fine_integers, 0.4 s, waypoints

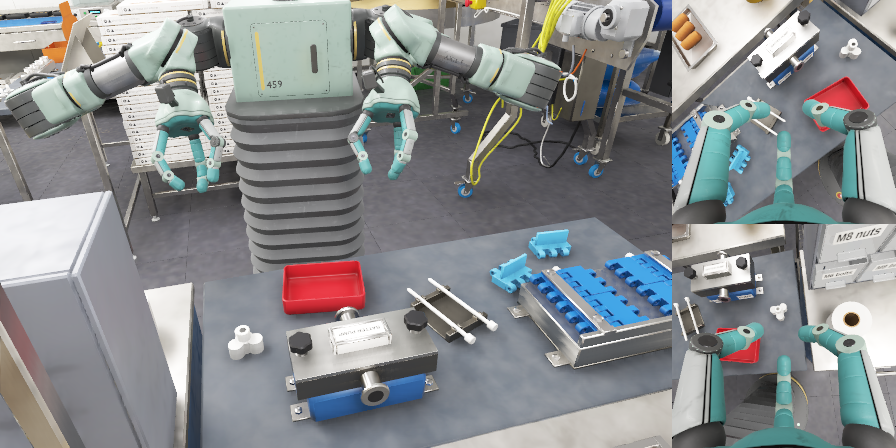R 492 -155 255, 63 15 -77, -32 -84 -43, 44, tips 0 -35 146, 24 14 146, -24 14 146. L 491 158 256, 63 -15 -77, -9 -99 12, 41, tips 0 33 146, 23 -13 146, -23 -13 146. Base. Camera 1206 47 590, -85 3 -52, 6 100 -4
49191,-15514,25488,-26026,6607,-8657,4370,0,-3478,14633,2373,1369,14606,-2373,1365,14606,49074,15833,25610,28256,-705,10078,4107,0,3263,14604,2290,-1331,14565,-2290,-1331,14566,0,0,0

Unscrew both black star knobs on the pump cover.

49774,-15049,24598,-25858,7998,-8879,4564,0,-3078,14633,2673,1569,14606,-2673,1565,14607,49788,14931,24637,28541,140,10336,4619,0,3056,14663,2657,-1600,14696,-2656,-1600,14696,1,-1,1
